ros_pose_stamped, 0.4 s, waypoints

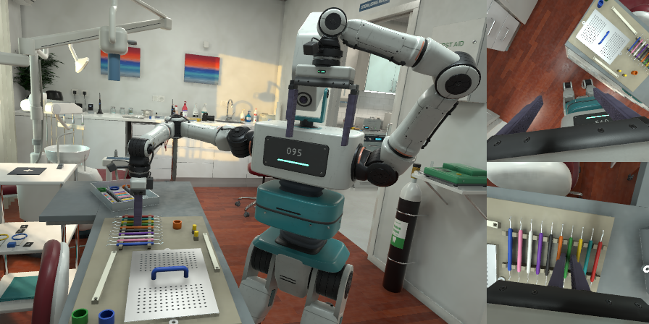R 332 -452 27, 1 0 -100, -70 -71 0, 14. L 287 103 400, 0 0 -100, 0 -100 0, 128. Base. Camera 1075 347 497, -85 -48 -21, -50 86 9
right_pose: {position: {x: 0.3318, y: -0.4522, z: 0.0274}, orientation: {x: 0.925, y: -0.380, z: 0.003, w: 0.000}}
right_gripper: {position: 0.0136}
left_pose: {position: {x: 0.2869, y: 0.1034, z: 0.3998}, orientation: {x: 1.000, y: 0.000, z: 0.000, w: 0.000}}
left_gripper: {position: 0.1280}
base: {forward: 0.0000, left: 0.0000, turn_left: 0.000}

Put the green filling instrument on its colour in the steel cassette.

right_pose: {position: {x: 0.3318, y: -0.4522, z: 0.0299}, orientation: {x: 0.925, y: -0.380, z: 0.003, w: 0.000}}
right_gripper: {position: 0.0000}
